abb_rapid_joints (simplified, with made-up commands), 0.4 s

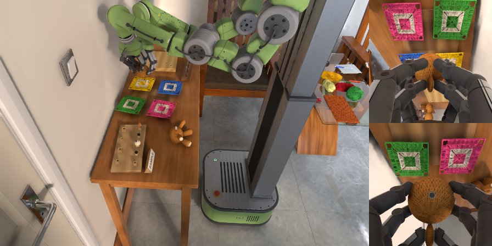R joints -7 8 44 68 147 145 -31, 553 -45 984, 5 40 -92, -98 17 2, 46, tips 19 -30 145, 18 32 145, -18 32 146, -18 -30 145. L joints -16 20 68 20 145 140 -45, 562 -16 1028, -12 -28 -95, 97 -23 -5, 6, tips 18 11 147, 18 -11 146, -18 -11 147, -18 12 147. Torso joints 752. Base. Camera 324 960 1643, 2 -72 -70, -100 -5 2
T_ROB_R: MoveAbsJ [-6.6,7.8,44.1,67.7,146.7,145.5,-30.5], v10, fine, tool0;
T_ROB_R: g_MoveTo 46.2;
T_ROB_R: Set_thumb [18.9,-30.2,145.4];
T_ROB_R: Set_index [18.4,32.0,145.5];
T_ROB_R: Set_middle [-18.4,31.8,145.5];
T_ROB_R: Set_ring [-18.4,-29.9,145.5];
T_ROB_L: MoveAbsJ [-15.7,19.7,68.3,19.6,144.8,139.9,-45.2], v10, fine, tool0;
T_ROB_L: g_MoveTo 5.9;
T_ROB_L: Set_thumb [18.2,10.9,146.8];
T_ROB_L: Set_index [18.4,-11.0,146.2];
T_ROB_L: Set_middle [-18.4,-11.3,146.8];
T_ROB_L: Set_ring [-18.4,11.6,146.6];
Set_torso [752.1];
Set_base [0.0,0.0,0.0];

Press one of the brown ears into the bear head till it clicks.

T_ROB_R: g_MoveTo 31.5;
T_ROB_R: Set_thumb [17.7,15.1,120.5];
T_ROB_R: Set_index [21.4,-28.0,100.5];
T_ROB_R: Set_middle [-15.4,-29.1,104.5];
T_ROB_R: Set_ring [-15.4,28.2,107.5];
T_ROB_L: g_MoveTo 21.4;
T_ROB_L: Set_thumb [18.2,18.9,146.9];
T_ROB_L: Set_index [18.4,-19.0,146.8];
T_ROB_L: Set_middle [-18.4,-18.0,145.7];
T_ROB_L: Set_ring [-18.4,18.3,145.6];
